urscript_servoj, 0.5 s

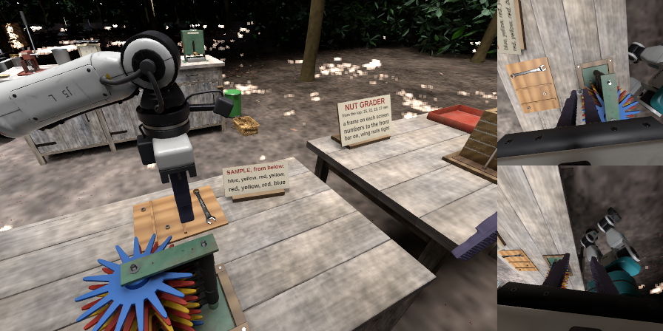R joints 115 52 -103 93 -45 91 100, 415 -191 263, -26 43 -87, -86 -51 0, 50. L joints 98 56 -77 113 -79 106 12, 402 251 227, 1 1 -100, -73 -68 -1, 15. Torso joints 325. Base. Camera 153 31 534, 78 29 -55, 35 -94 0
servoj([1.9984, 0.9133, -1.7940, 1.6162, -0.7935, 1.5911, 1.7521]) # right
rq_move(155) # right
servoj([1.7067, 0.9788, -1.3452, 1.9789, -1.3720, 1.8480, 0.2127]) # left
rq_move(225) # left
set_torso([0.325])
set_base([0.000, 0.000, 0.0000])

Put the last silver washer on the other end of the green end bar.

servoj([1.8810, 0.8689, -1.3897, 2.0706, -1.1830, 1.8308, 0.4484]) # left
rq_move(237) # left
